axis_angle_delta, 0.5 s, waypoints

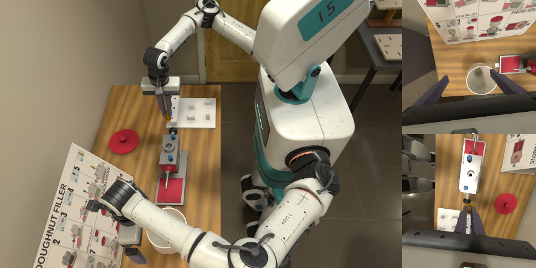R 462 -164 1041, 0 0 -100, 100 -8 0, 11. L 510 299 1037, 0 0 -100, 0 -100 0, 128. Base. Camera 318 564 1864, 2 -60 -80, -100 3 -4

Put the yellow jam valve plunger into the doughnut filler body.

right position: 0.0 10.2 0.5; rotation: 0.86 -0.49 0.13 0.3; gripper: 0.0
left position: 0.0 0.0 0.0
base: 0.0 0.0 0.0
